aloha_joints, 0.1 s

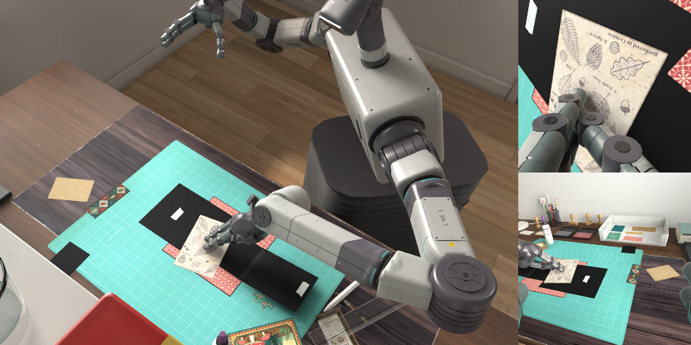R joints 51 47 2 120 -80 69 -114, 577 -165 274, 44 85 -28, 89 -46 0, 126, tips 0 -75 146, 12 74 147, -12 74 147. L joints -7 102 24 134 -115 49 -132, 563 265 11, 59 -15 -79, -77 19 -61, 0, tips 0 -23 142, 12 -24 158, -12 -24 158. Torso joints 68. Camera 659 868 1029, -18 -61 -77, -98 18 8
[-0.114, 1.777, 0.413, 2.337, -1.998, 0.857, -2.304, 0.00, 0.000, -0.023, 0.142, 0.012, -0.024, 0.158, -0.012, -0.024, 0.158, 0.890, 0.814, 0.033, 2.091, -1.402, 1.208, -1.983, 1.00, 0.000, -0.075, 0.146, 0.012, 0.074, 0.147, -0.012, 0.074, 0.147, 0.068]

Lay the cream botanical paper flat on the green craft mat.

[-0.151, 1.833, 0.453, 2.335, -2.072, 0.926, -2.072, 0.00, 0.000, -0.036, 0.132, 0.012, 0.006, 0.151, -0.012, 0.007, 0.151, 0.893, 0.814, 0.031, 2.090, -1.402, 1.208, -1.982, 1.00, 0.000, -0.075, 0.146, 0.012, 0.074, 0.147, -0.012, 0.074, 0.147, 0.068]
